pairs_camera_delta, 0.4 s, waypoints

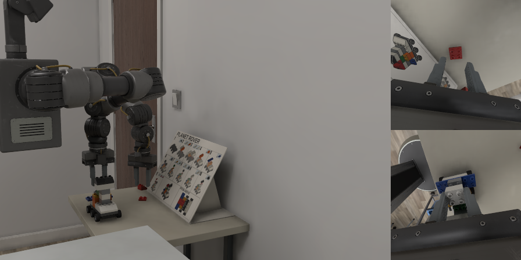R -364 196 1578, -1 99 15, 86 -7 51, 31. L -217 219 1722, -1 99 16, -95 -6 30, 39. Base. Camera 571, 1 -99 -16

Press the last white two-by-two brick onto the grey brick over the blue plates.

R: position x=+1 y=+17 z=+2 rotation rx=+0.1 ry=+0.0 rz=+0.0 grip=-11 | L: position x=+0 y=+0 z=+0 | base forward=+0 left=+0 turn_left=+0.0
